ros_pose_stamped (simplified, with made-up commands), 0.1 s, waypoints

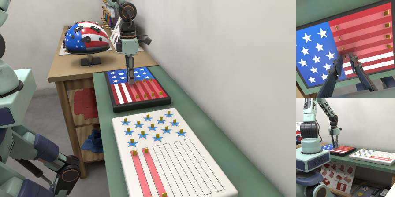R 481 156 57, 0 0 -100, -1 -100 0, 24. Base. Camera 331 -677 442, 23 84 -50, 96 -27 -1
pose: {position: {x: 0.4807, y: 0.1564, z: 0.0574}, orientation: {x: -1.000, y: 0.003, z: 0.001, w: 0.002}}
gripper: {position: 0.0240}
base: {forward: 0.0000, left: 0.0000, turn_left: 0.000}

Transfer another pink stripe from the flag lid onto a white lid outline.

pose: {position: {x: 0.4806, y: 0.1565, z: 0.0578}, orientation: {x: -1.000, y: 0.000, z: 0.000, w: 0.000}}
gripper: {position: 0.0000}
base: {forward: 0.0000, left: -0.0001, turn_left: 0.000}
